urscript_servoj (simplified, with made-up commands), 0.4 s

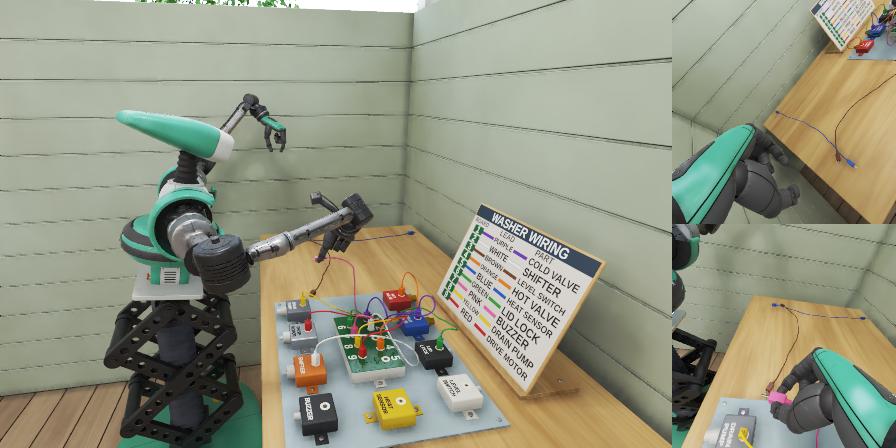R joints 110 84 -90 101 137 -88 -34, 391 -299 172, -41 21 -89, 44 90 1, 2, tips 16 34 124, 16 58 126, 7 45 63, -10 42 56, -22 42 51. L joints 135 78 -76 91 109 -101 -8, 423 386 379, 0 -1 -100, -85 52 0, 16, tips 15 -25 124, 16 -68 125, 7 -43 74, -10 -40 65, -21 -39 60. Torso joints 206. Base. Camera 86 -1236 594, 33 89 -32, 94 -35 0
right: servoj([1.9217, 1.4623, -1.5735, 1.7645, 2.3872, -1.5353, -0.5904])
right: rq_move(250)
right: set_thumb([0.016, 0.034, 0.124])
right: set_index([0.016, 0.058, 0.126])
right: set_middle([0.007, 0.045, 0.063])
right: set_ring([-0.010, 0.042, 0.056])
right: set_little([-0.022, 0.042, 0.051])
left: servoj([2.3513, 1.3582, -1.3243, 1.5927, 1.9098, -1.7647, -0.1367])
left: rq_move(213)
left: set_thumb([0.015, -0.025, 0.124])
left: set_index([0.016, -0.068, 0.125])
left: set_middle([0.007, -0.043, 0.074])
left: set_ring([-0.010, -0.040, 0.065])
left: set_little([-0.021, -0.039, 0.060])
set_torso([0.206])
set_base([0.000, 0.000, 0.0000])

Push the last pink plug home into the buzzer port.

right: servoj([1.9203, 1.6197, -1.4857, 1.6289, 2.2609, -1.6889, -0.8832])
right: rq_move(255)
right: set_thumb([0.018, 0.052, 0.118])
right: set_index([0.019, 0.041, 0.119])
right: set_ring([-0.011, 0.044, 0.055])
left: rq_move(214)
left: set_thumb([0.016, -0.026, 0.124])
left: set_index([0.015, -0.069, 0.125])
left: set_middle([0.006, -0.043, 0.074])
set_base([0.000, 0.000, 0.0002])
